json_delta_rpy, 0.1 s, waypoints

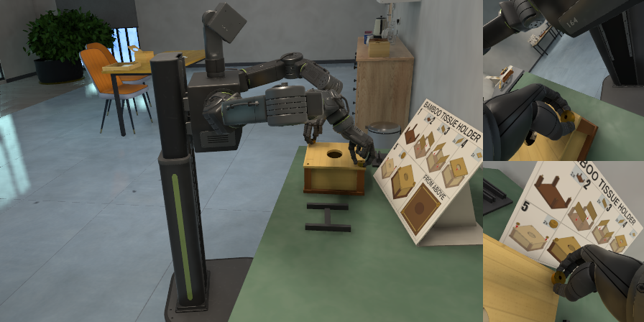R 481 -257 112, 1 1 -100, 89 -45 0, 16, tips 11 25 104, 20 54 106, 5 53 105, -8 36 47, -18 35 43. L 378 -27 111, 0 0 -100, 66 75 0, 16, tips 14 -25 104, 20 -53 105, 6 -54 105, -8 -36 47, -18 -35 43. Base. Camera 111 -1396 592, 1 93 -37, 100 -3 -6

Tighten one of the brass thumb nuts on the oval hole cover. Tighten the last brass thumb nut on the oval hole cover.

{"right": {"position": {"x": -0.8, "y": 0.2, "z": 1.8}, "rotation": {"roll": -0.3, "pitch": 0.3, "yaw": -1.0}, "grip": 0.01, "thumb": {"thumb_x": 6.5, "thumb_y": 21.1, "thumb_z": -7.5}, "index": {"index_x": -2.2, "index_y": -13.1, "index_z": -4.4}, "middle": {"middle_x": 0.1, "middle_y": -10.4, "middle_z": -4.5}, "ring": {"ring_x": -0.1, "ring_y": -0.4, "ring_z": 0.3}, "little": {"little_x": 0.5, "little_y": -0.8, "little_z": 0.6}}, "left": {"position": {"x": -1.1, "y": -1.1, "z": 1.3}, "rotation": {"roll": 0.2, "pitch": 0.1, "yaw": -1.0}, "grip": 0.02, "thumb": {"thumb_x": -0.5, "thumb_y": -25.1, "thumb_z": -10.0}, "index": {"index_x": -2.7, "index_y": 11.8, "index_z": -4.2}, "middle": {"middle_x": -1.5, "middle_y": 10.5, "middle_z": -5.0}, "ring": {"ring_x": -0.2, "ring_y": 0.7, "ring_z": -0.1}, "little": {"little_x": 0.7, "little_y": 0.9, "little_z": 0.7}}, "base": {"forward": 0.0, "left": 0.1, "turn_left": 0.0}}
